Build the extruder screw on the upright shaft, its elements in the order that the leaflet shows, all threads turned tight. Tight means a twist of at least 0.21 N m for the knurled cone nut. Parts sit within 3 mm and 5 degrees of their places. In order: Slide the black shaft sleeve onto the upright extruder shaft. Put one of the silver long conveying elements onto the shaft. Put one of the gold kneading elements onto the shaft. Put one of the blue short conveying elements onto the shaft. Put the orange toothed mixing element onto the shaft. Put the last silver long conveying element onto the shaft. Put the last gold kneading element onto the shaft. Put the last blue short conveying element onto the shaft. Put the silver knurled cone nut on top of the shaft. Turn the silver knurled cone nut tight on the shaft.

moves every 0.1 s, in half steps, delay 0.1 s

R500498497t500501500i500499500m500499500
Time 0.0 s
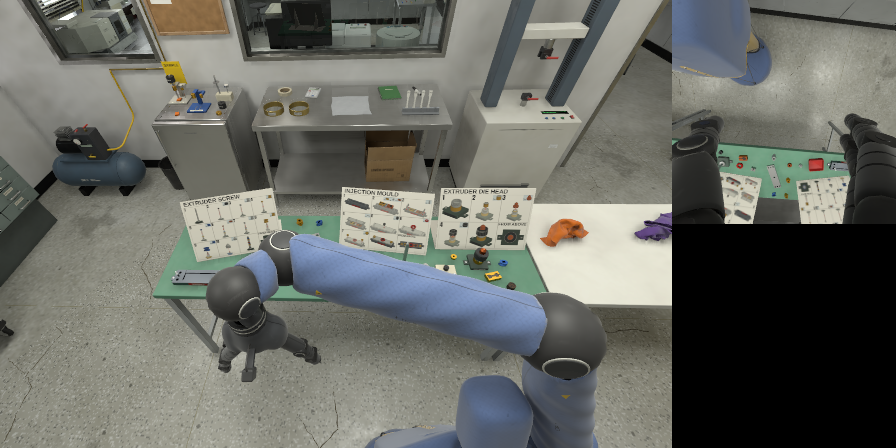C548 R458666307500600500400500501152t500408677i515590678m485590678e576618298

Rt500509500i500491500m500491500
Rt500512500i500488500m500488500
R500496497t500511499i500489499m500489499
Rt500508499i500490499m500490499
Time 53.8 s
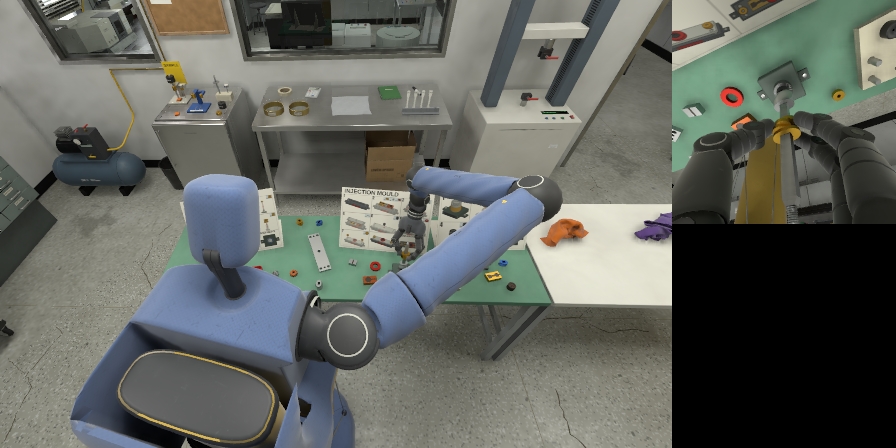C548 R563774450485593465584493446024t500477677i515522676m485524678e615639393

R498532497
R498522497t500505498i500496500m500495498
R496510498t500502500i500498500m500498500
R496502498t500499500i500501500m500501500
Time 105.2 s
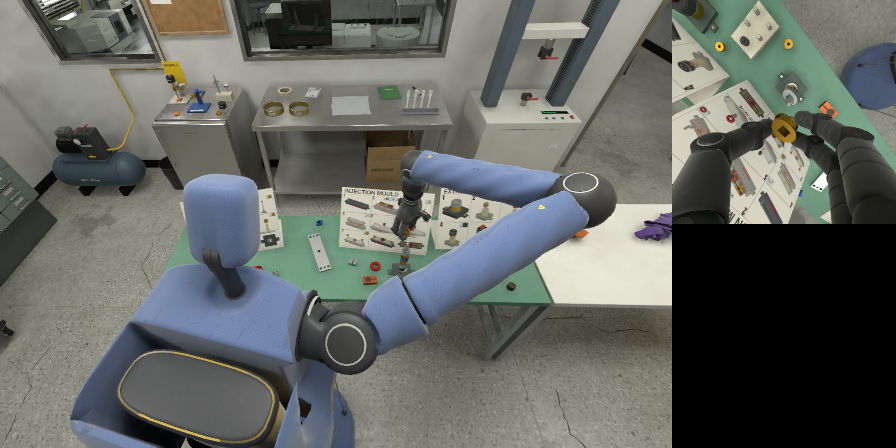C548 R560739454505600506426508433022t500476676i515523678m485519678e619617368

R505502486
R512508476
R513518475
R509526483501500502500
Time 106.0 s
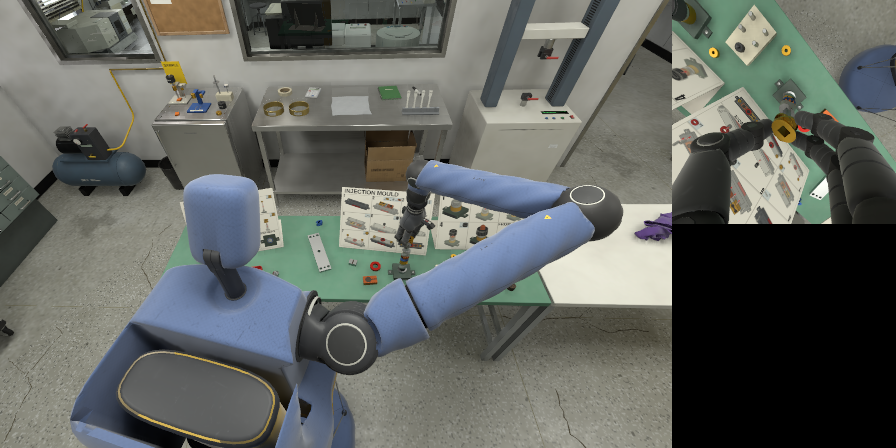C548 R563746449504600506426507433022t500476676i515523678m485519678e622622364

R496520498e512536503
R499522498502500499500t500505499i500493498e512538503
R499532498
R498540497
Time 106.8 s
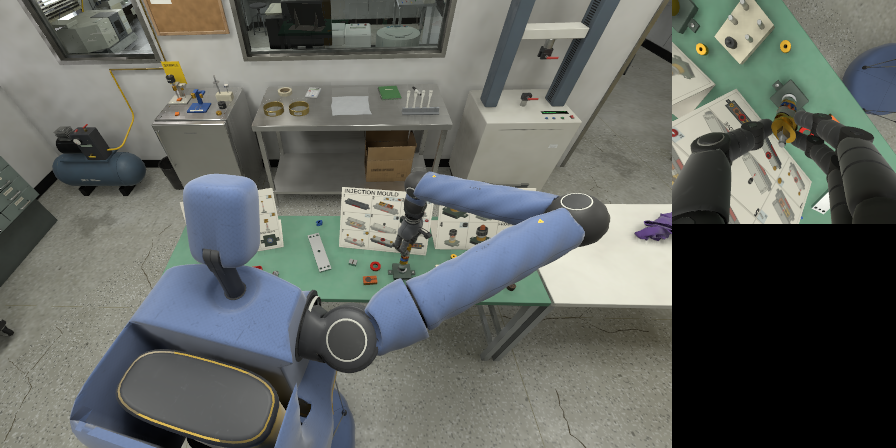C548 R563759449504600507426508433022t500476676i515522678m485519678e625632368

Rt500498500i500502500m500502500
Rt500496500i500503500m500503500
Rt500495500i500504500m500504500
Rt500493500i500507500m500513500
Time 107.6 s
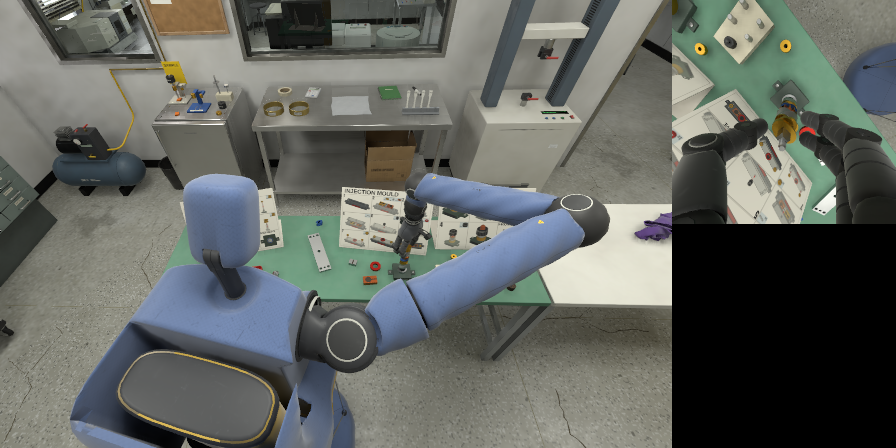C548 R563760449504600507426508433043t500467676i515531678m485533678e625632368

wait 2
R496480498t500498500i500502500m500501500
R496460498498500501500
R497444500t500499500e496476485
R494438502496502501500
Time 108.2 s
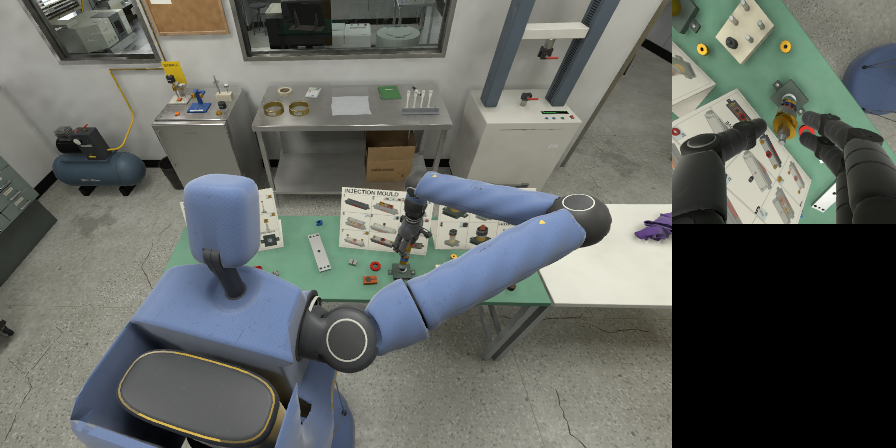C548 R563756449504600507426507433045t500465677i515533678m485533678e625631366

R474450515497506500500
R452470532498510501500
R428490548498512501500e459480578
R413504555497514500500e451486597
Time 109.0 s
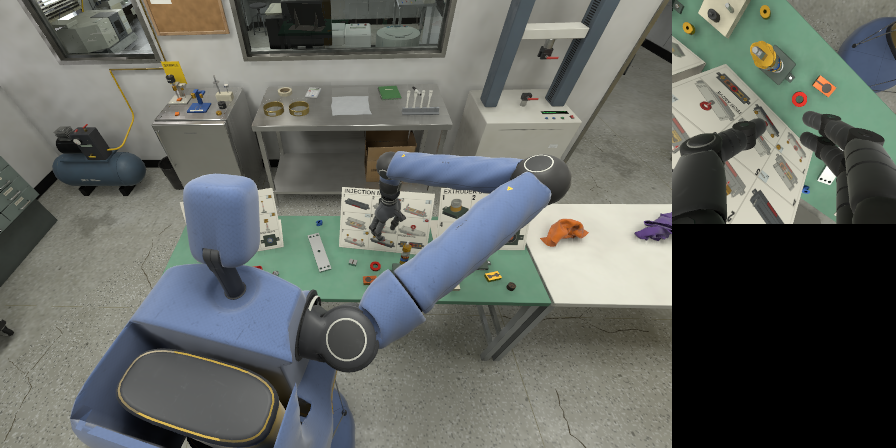C548 R539749464504600503417505444046t500465677i515534678m485533678e608621392

R403524545500512503500e438514586
R403526548501512502500e432514586
R403524548501512502500e433516580
R403522548501512502500
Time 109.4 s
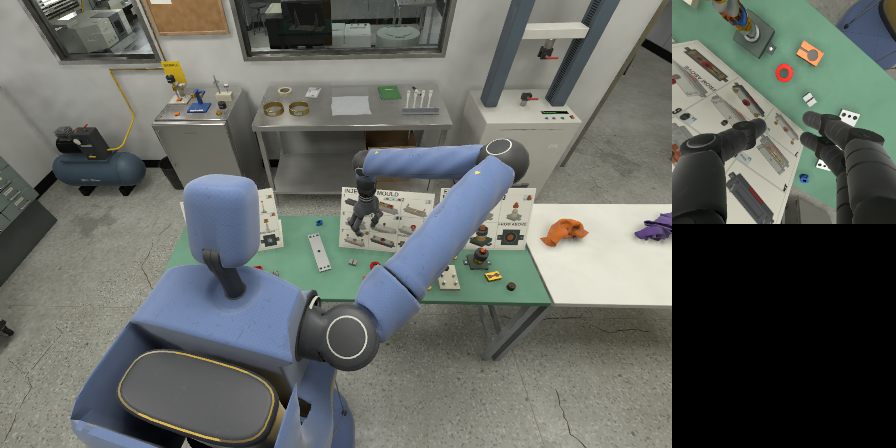C548 R519755474504600502412504452046t500465677i515534678m485533678e594623411

R404524547501512502500
R404524547501512502500
R403524545500512503500e428530567
R402526546500512503500e421528564
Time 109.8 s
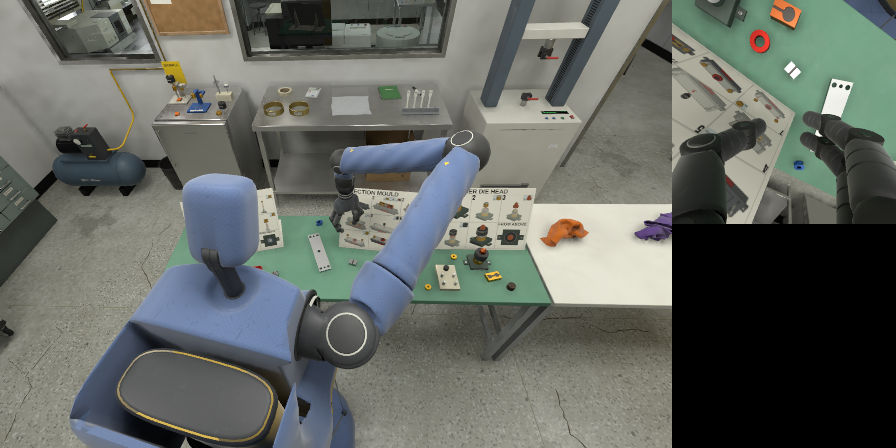C548 R499760484503600502408503460046t500465677i515534678m485533678e578628428

R406526548501512502500e420528560
R410528550501512502500
R415532556501514502500
R424540562501514502500
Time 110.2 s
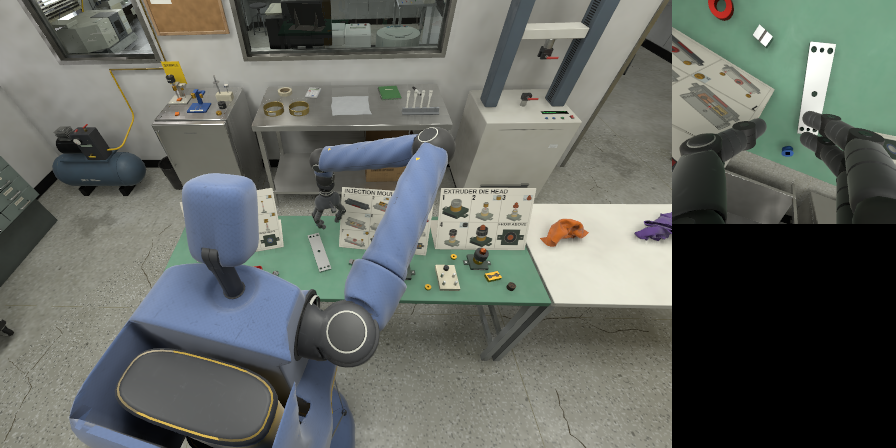C548 R479767495502600500405502469046t500465677i515534678m485533678e561634441

R436548570501514502500
R453554577501512502500e430554540
R476560582501512502500e442556533
R493562582503514500500e452562527
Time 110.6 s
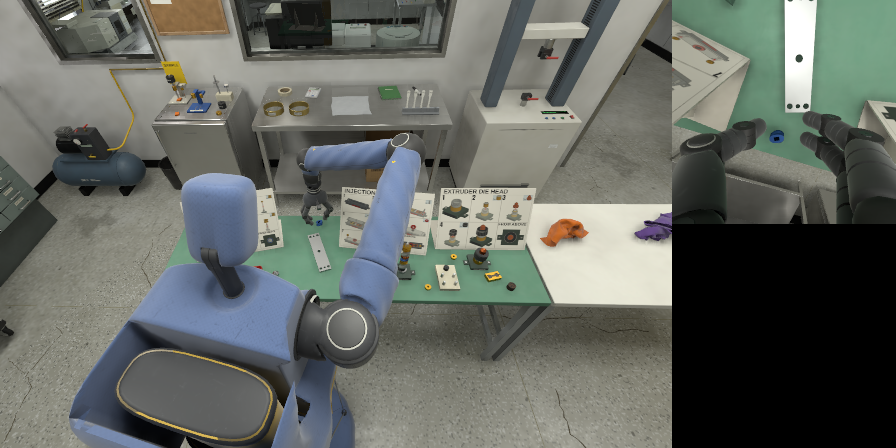C548 R466777509501600499402501478046t500465677i515534678m485533678e544644451

R506560569503512500500e463560521
R509554554503508500500e469552516
R510544535
R508536517503504500500
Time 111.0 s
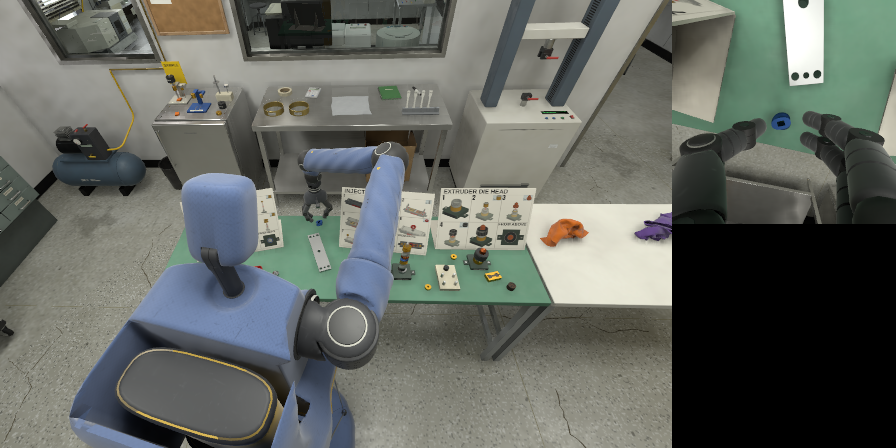C548 R465790524500600499401500486046t500465677i515534678m485533678e535655456

R503520508
hold
hold
hold
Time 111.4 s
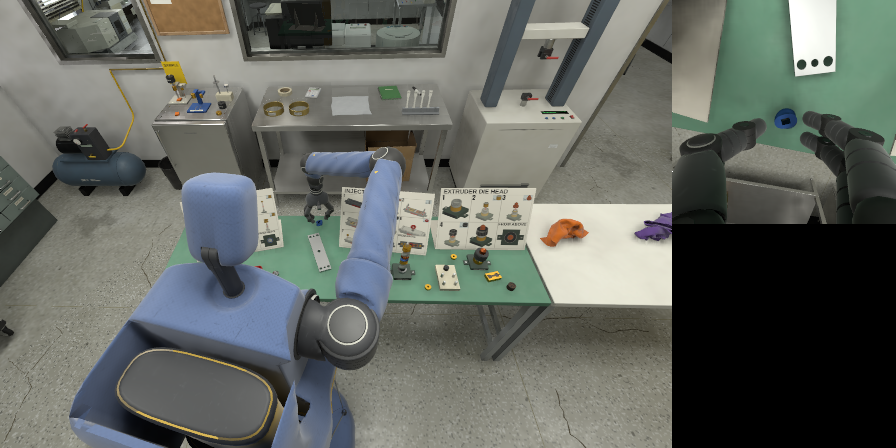C548 R466795527500600499401500488046t500465677i515534678m485533678e534660456

R496512498
R496526498
R496532498
R497528500
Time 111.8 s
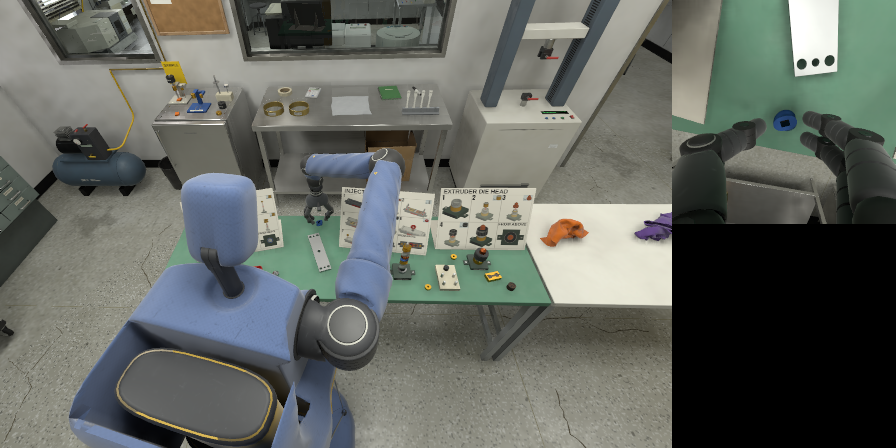C548 R466798527500600500401500488046t500465677i515534678m485533678e534662457

R498522497
R500516497
hold
R499500498
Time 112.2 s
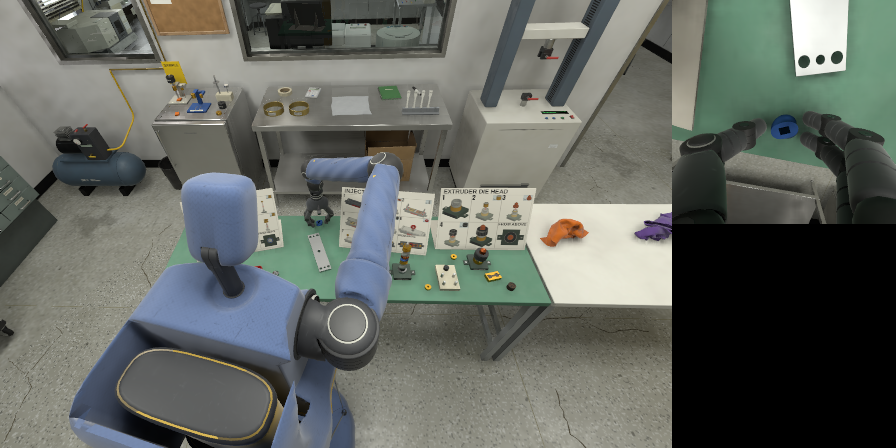C548 R466803527500600499401500488046t500465677i515534678m485533678e533665457

Rt500504500i500496500m500496500
Rt500505500i500495500m500495500
Rt500505500
Rt500505500i500495500m500495500
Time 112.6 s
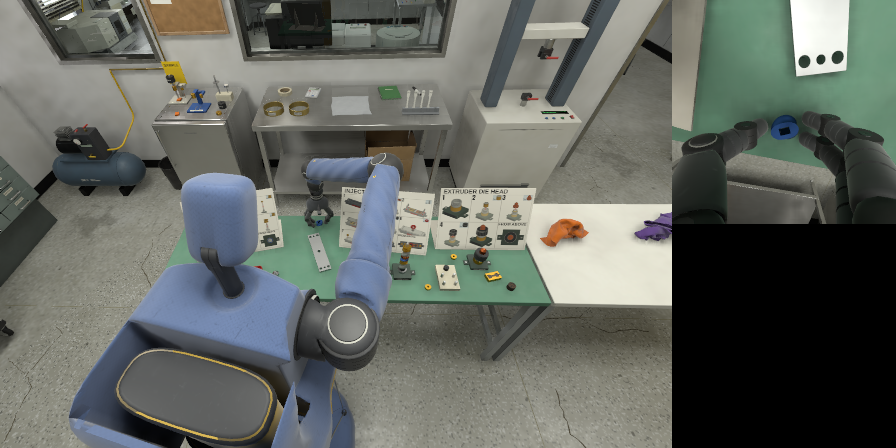C548 R466803527500600500401500488041t500468676i515532678m485531678e533666457

Rt500505500i500495500m500495500
Rt500505500i500495500
Rt500505500i500495500m500495500
Rt500501500i500495500m500495500
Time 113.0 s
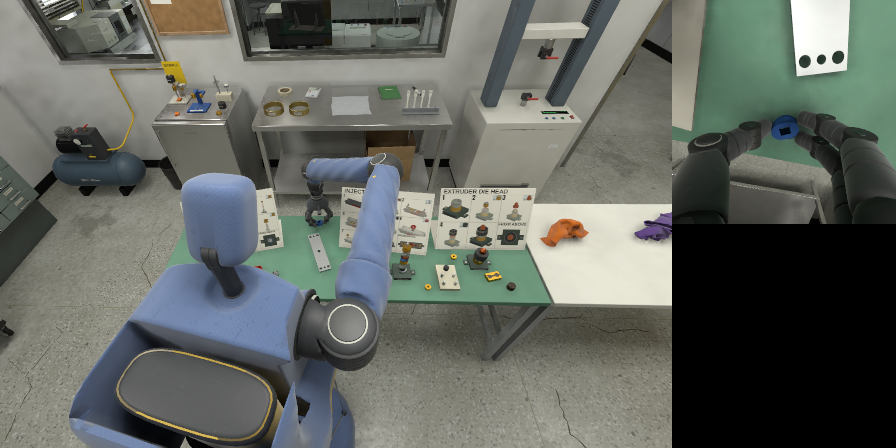C548 R466803527500600500401500488030t500473677i515526678m485525678e533666457

Rt500499500i500495500m500501500
Ri500495500m500501500
Ri500499500
Rt500504499m500496499
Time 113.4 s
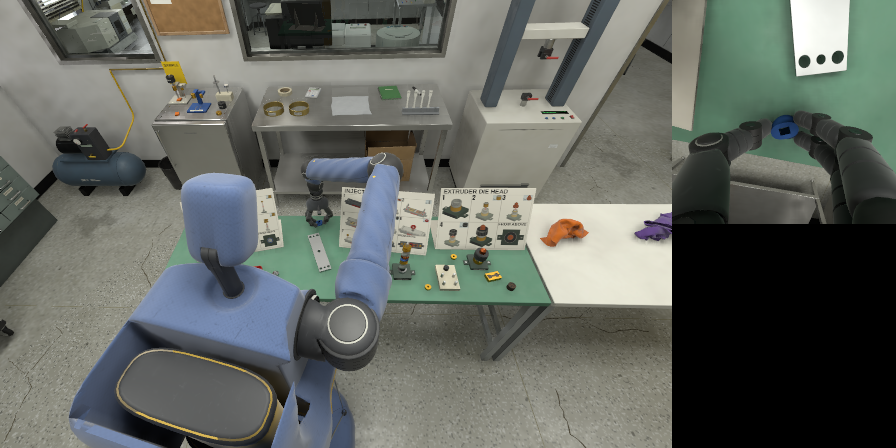C548 R466803527500600500401500488028t500473677i515521678m485525678e533666457

Rt500507498i500497499m500494499
Rt500509497i500495498m500493498
hold
R499494498t500507498
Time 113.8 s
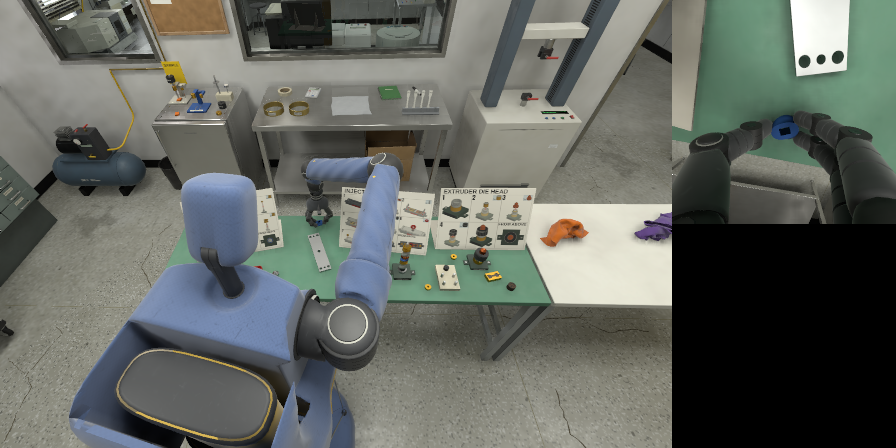C548 R466803527500600500401500488025t500475676i515521678m485524678e533666457

R499484498
R499474498
R497468500e493480501
R497466500
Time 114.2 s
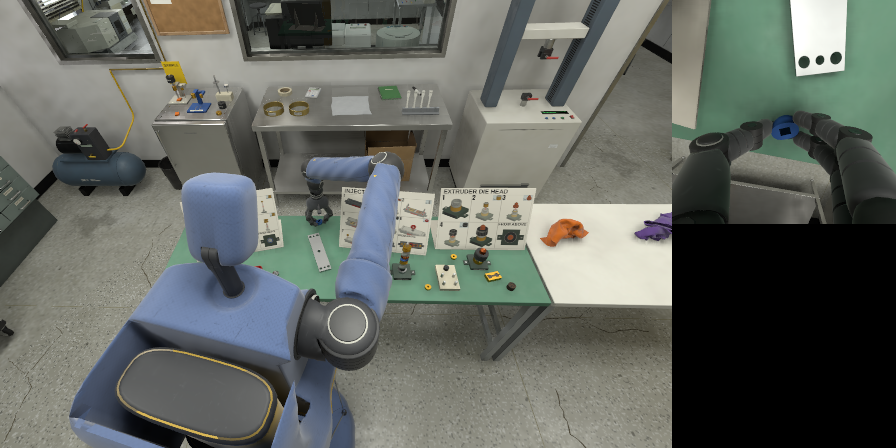C548 R466801527500600500401500488025t500475676i515521678m485523678e534664457

R496468498
R499480498
R499492498
hold
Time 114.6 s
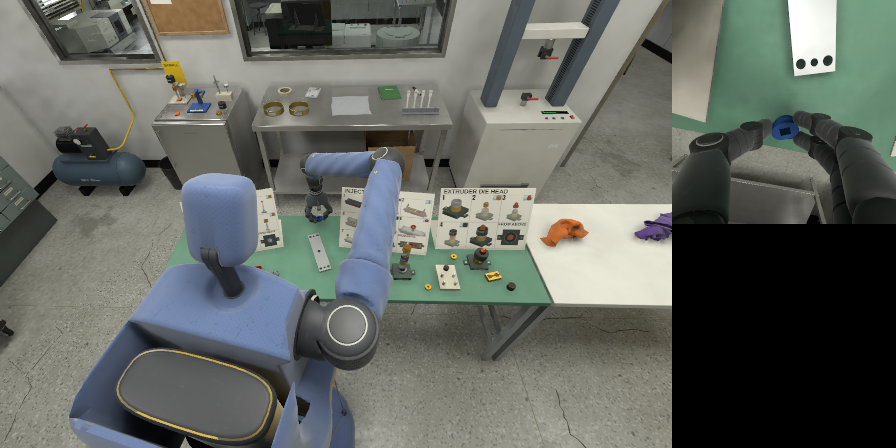C548 R466796527500600500401500488025t500475676i515521678m485523678e534660456

hold
R494478489500502500500
R492456473500504500500
R490436452502510499500
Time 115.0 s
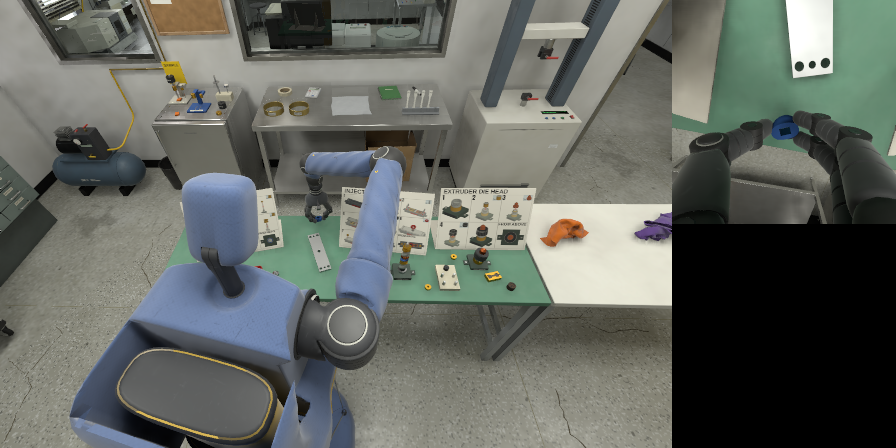C548 R465793526500600500401500489025t500475676i515521678m485523678e535659456

R496430432500514500500
R507426421500516500500e554456475
R524430418498516501500e567456468
R544436423498514501500e575460462
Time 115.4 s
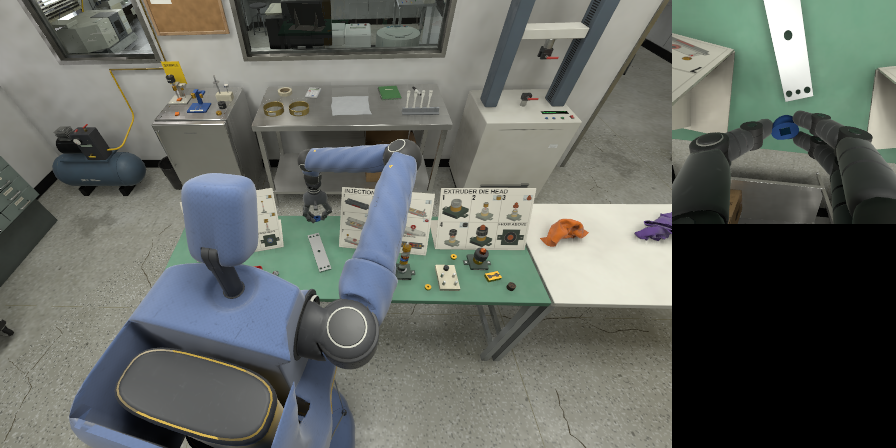C548 R466779511500600501400500499025t500475676i515521678m485524678e545650452

R563442431498510501500e582466456
R575448437497508500500e586470451
R583452440497508500500e585470446
R588458444497510500500
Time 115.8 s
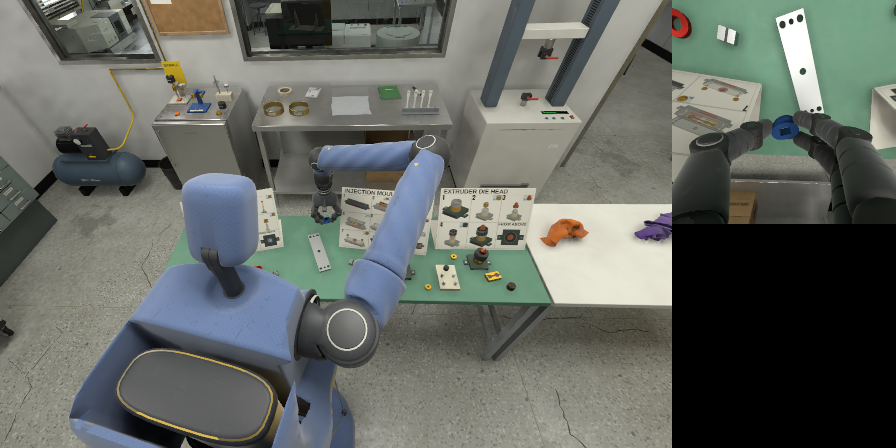C548 R480767497500600502400500506025t500475676i515521678m485523678e562641442

R591458447498510501500
R593460447498508501500
R593460447499508498500e582478429
R593460450499508498500e576476425
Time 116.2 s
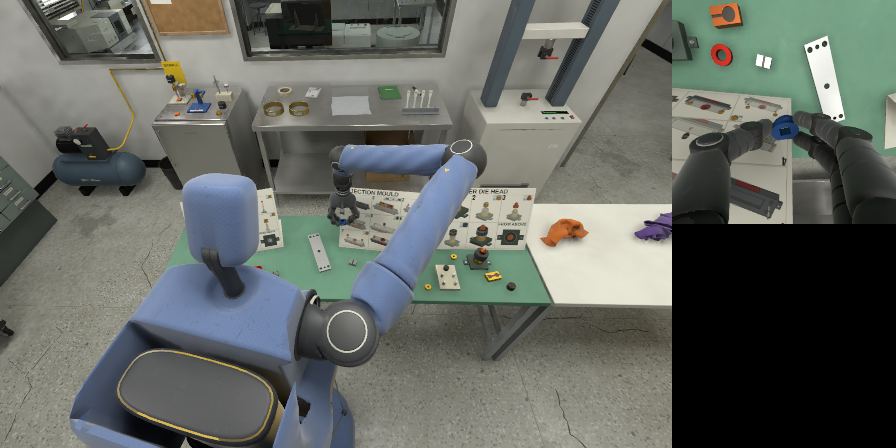C548 R500759487499600502401499513025t500475676i515521678m485523678e582636428

R590460450499508498500e574480422
R590460450499508498500e574488419
R592458449500508500500e572488413
R593460450500508500500e570492410
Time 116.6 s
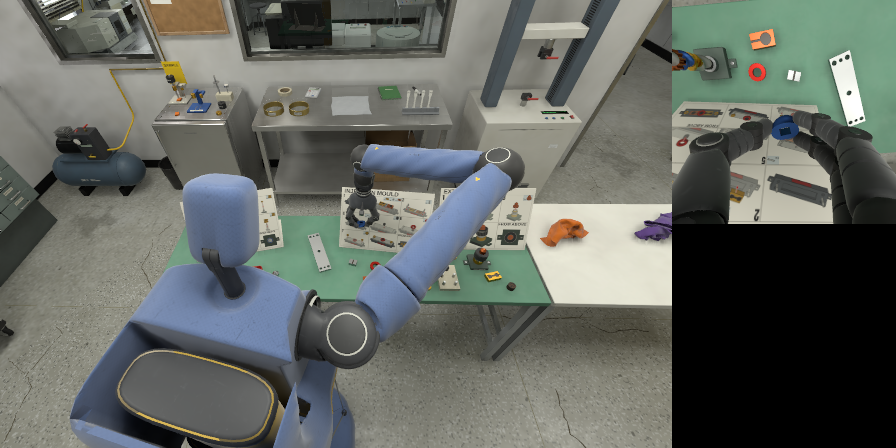C548 R520751476499600503402499519025t500475676i515521678m485523678e598631411

R593462450499508498500e564494410
R592464449497508500500e560498408
R590462450499510498500e559498403
R593462450500510500500e555504401
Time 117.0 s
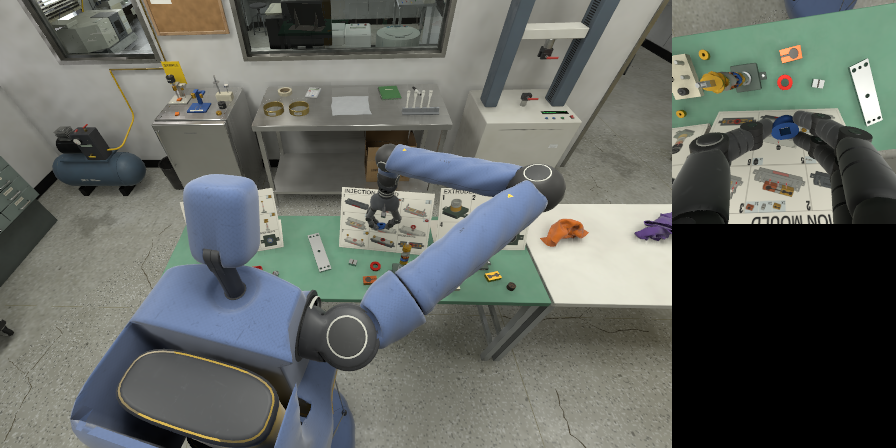C548 R540744466499600503403498525025t500475676i515521678m485523678e612629391

R589464451499510498500e547502408
R580474456499510498500e532486417
R565486462499508498500e523484432
R548500473e517500454
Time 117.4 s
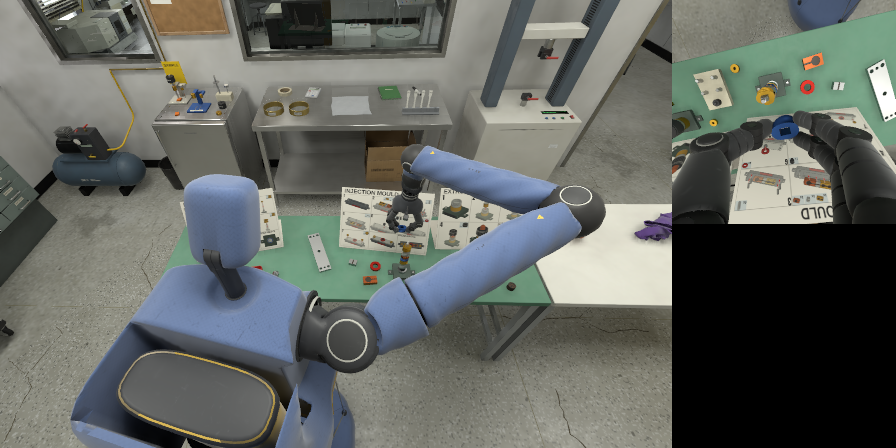C548 R558738456499600503405498531025t500475676i515521678m485523678e622628371

R531512481499502498500e515514471
R515510491
R502502496
hold
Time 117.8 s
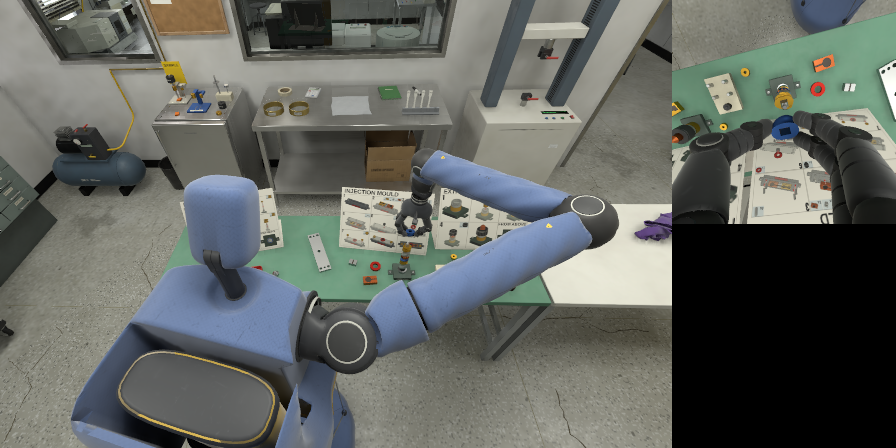C548 R565740453499600503406498533025t500475676i515521678m485523678e625629364

hold
hold
hold
R495502486500502500500
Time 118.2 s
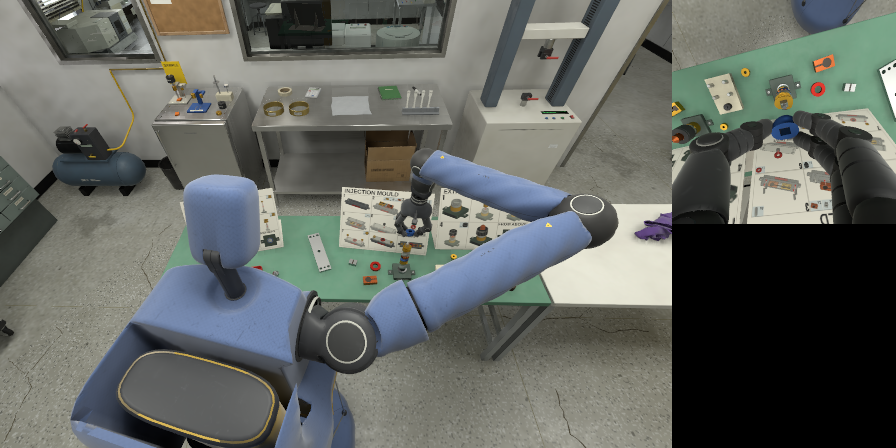C548 R564740453499600503406498533025t500475676i515521678m485523678e625629364

R490510475
R490520475
R495524484
R497524492
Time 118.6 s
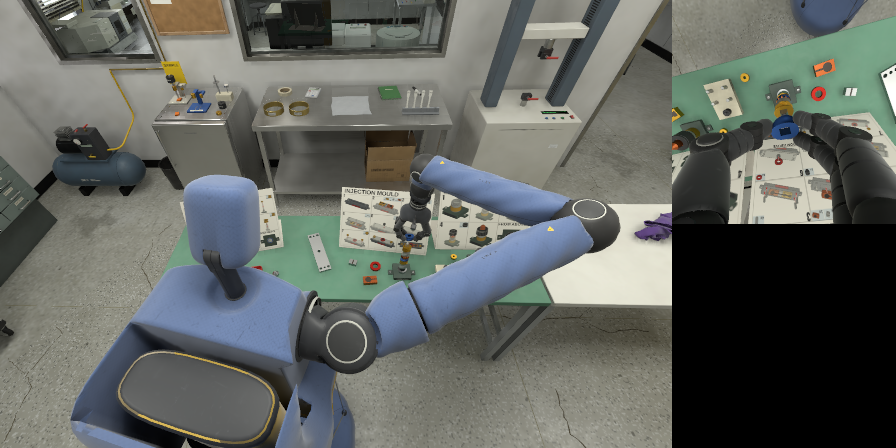C548 R563743449499600503406498534025t500475676i515521678m485523678e626631362

R498520497
R497518500
R497518500
R498516497e504510499
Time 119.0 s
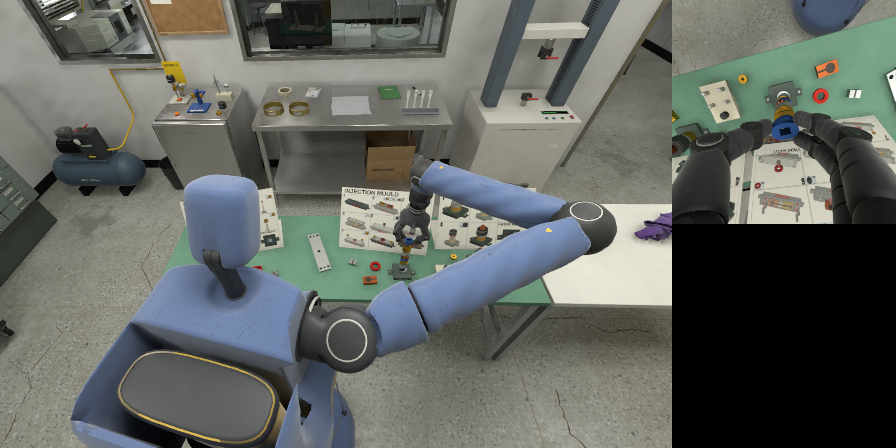C548 R563748449499600503406498534025t500475676i515521678m485524678e627633363

R498518497e504510499
R496518498e504510499
R499518498t500505499m500495499
R499508498t500502500i500499500m500498500
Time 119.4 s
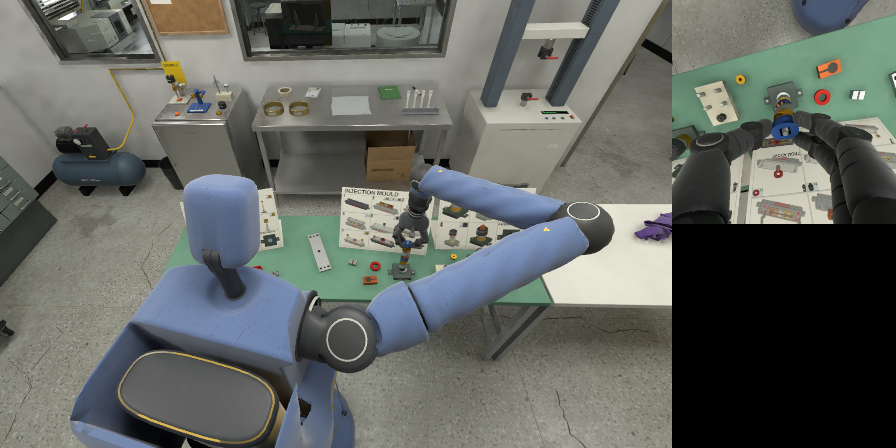C548 R563753449499600503406498534025t500475676i515521678m485524678e627635364

Rt500499500i500501500m500501500
Rt500498500i500502500m500502500
Rt500496500i500503500m500503500
Rt500496500i500504500m500504500
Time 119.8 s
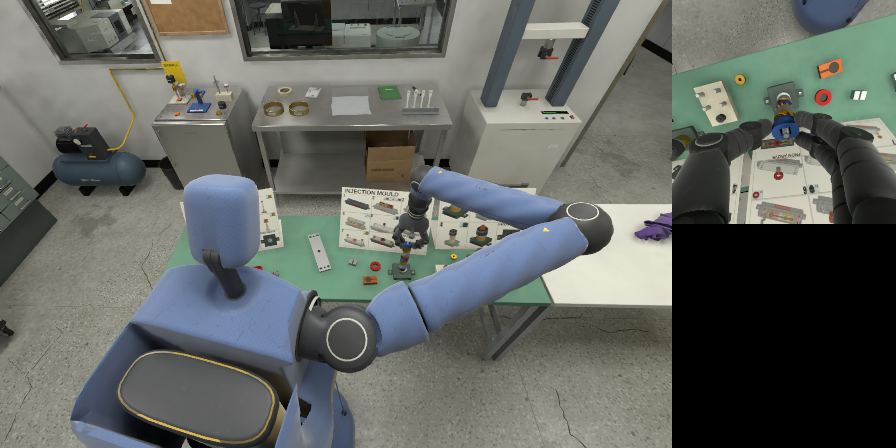C548 R563754449499600503406498534029t500473676i515523678m485526678e627635364

Rt500495500i500509500m500506500
Rt500496500
Ri500505500
hold
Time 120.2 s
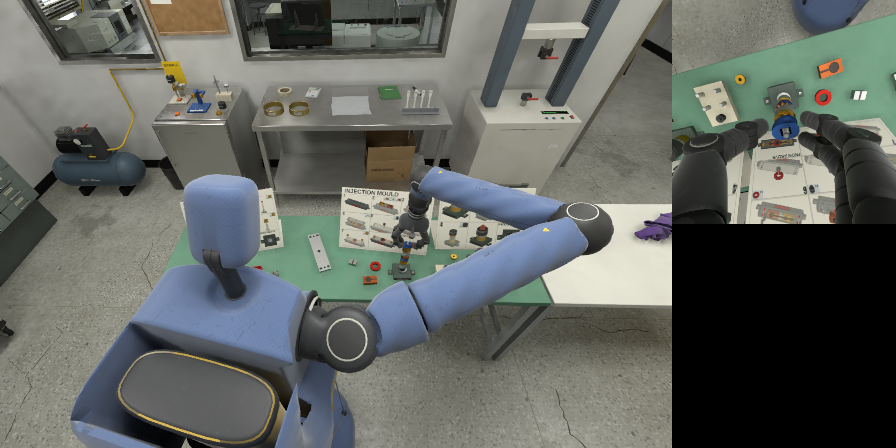C548 R563754449499600503406498534041t500468677i515531678m485531678e627635364

Rt500499500
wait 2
R496480498t500502500i500499500m500498500
R493460498t500505499i500496499m500495499
R484448495500490500500t500502500i500499500m500498500
R470450491500480500500t500499500
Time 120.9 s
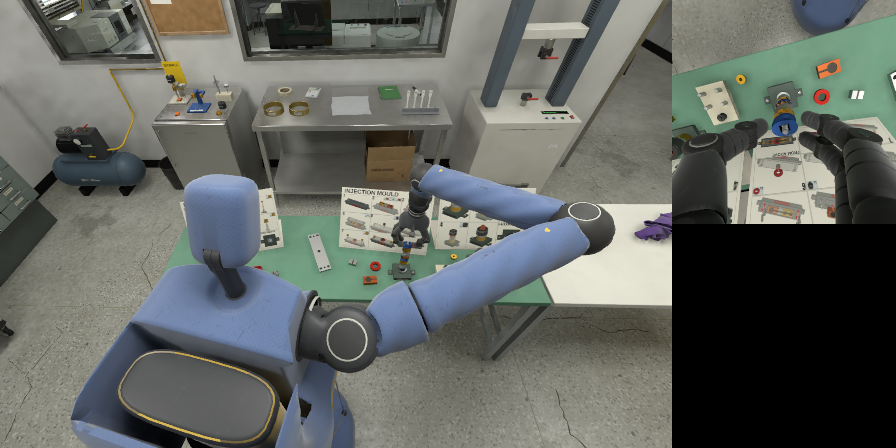C548 R563750449499600503406498534040t500469676i515530678m485530678e627634363

R452460487500470500500m500502500e489474509
R439472484499464498500m500501500e486472518
R428486485499462498500e482478532
R419498490497462500500e478488547
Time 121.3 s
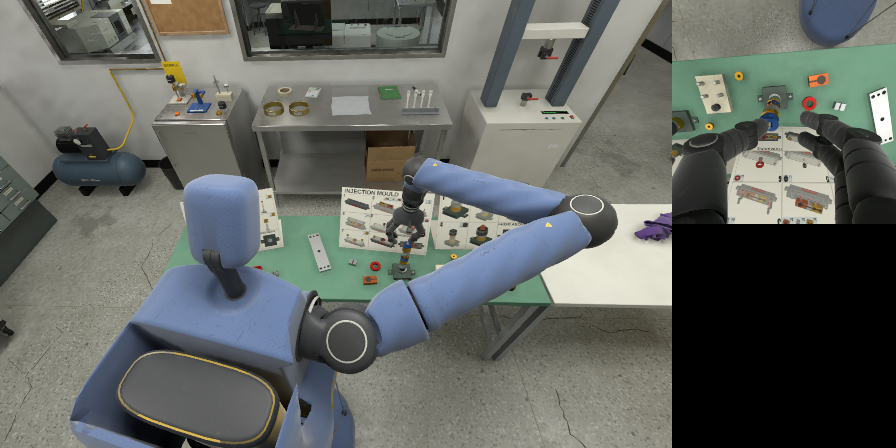C548 R554742446499600503401499514040t500468676i515530678m485530678e624628365

R408512496498462501500e470488562
R399522500500462500500
R394530504500464500500
R392534505498464501500
